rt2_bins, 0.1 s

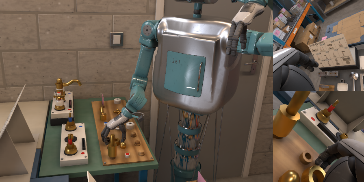R 393 -190 15, 1 -1 -100, 77 -64 2, 60, tips 15 9 124, 21 84 125, 4 84 125. L 401 319 531, 0 0 -100, -100 0 0, 96, tips 15 12 123, 21 -106 124, 4 -106 125. Base. Camera 1289 598 696, -75 -56 -34, -61 79 3

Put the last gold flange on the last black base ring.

0 128 128 128 128 128 128 99 128 129 128 128 127 128 128 127 128 128 128 128 128 128 128 0 128 128 128 128 128 128 128 128 128 128 128 128
